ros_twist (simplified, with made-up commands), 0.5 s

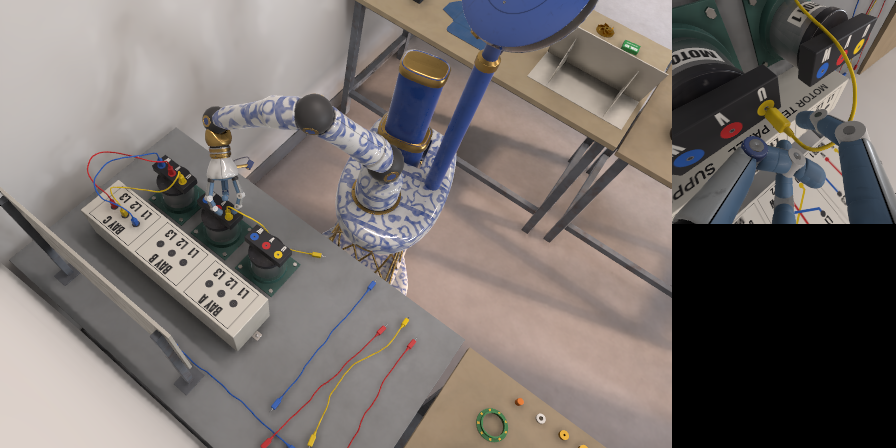R 367 -356 190, 60 41 -69, 58 38 73, 33, tips 0 29 103, 20 11 147, -20 11 146. Base. Camera 963 143 1488, -47 -13 -87, -42 91 8

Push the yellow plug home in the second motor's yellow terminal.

twist: {linear: {x: 0.000, y: 0.000, z: 0.000}, angular: {x: 0.00, y: 0.00, z: 0.00}}
gripper: {position: 0.002}
thumb: {thumb_x: 0.000, thumb_y: 0.000, thumb_z: 0.000}
index: {index_x: -0.039, index_y: -0.021, index_z: -0.027}
middle: {middle_x: 0.039, middle_y: -0.021, middle_z: -0.027}
cmd_vel: {linear: {x: 0.000, y: 0.000}, angular: {z: 0.000}}
